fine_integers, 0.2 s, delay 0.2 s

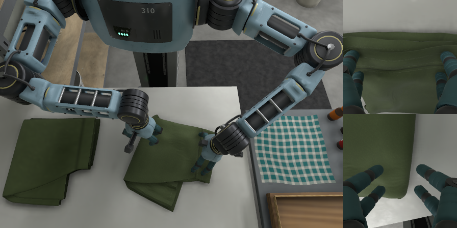R 376 31 97, -1 0 -100, -20 -98 1, 46, tips 18 -31 131, 19 31 131, -19 31 131, -19 -32 131. L 398 234 24, -4 -24 -97, 99 -15 -1, 112, tips 18 66 131, 19 -66 131, -19 -66 131, -19 66 131. Base. Camera 598 148 790, -41 -5 -91, -10 99 0
37642,3103,9738,31199,-3204,-144,4626,1846,-3102,13097,1857,3144,13133,-1857,3110,13131,-1857,-3161,13113,39810,23413,2412,22489,19388,-2874,11170,1827,6611,13050,1857,-6616,13065,-1857,-6637,13104,-1857,6634,13140,0,0,0

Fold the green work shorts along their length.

39819,2089,10445,31115,-3081,-126,4575,1846,-3143,13109,1857,3107,13129,-1857,3072,13127,-1857,-3200,13109,39816,23420,2343,22484,19388,-2890,11170,1925,6608,13148,1857,-6539,13157,-1857,-6570,13069,-1857,6625,13147,14,-2,-1
